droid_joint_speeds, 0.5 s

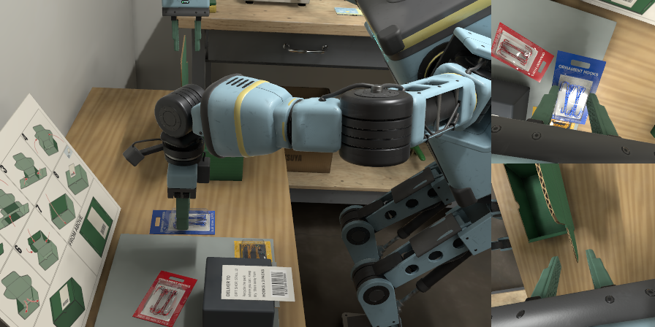R joints 141 28 -101 72 115 -86 -49, 613 -154 948, -3 20 -98, 100 2 -3, 40. L joints 139 52 -115 87 -80 78 -146, 576 365 828, 1 0 -100, 4 -100 0, 44. Torso joints 309. Base. Camera 496 1166 1450, -3 -84 -54, -100 0 5

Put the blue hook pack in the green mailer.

[0.00, 0.00, 0.00, 0.00, 0.00, 0.00, 0.00, 0.64, 0.05, 0.00, 0.03, 0.01, 0.02, 0.07, 0.07, 0.65, 0.000, 0.000, 0.000, 0.000]
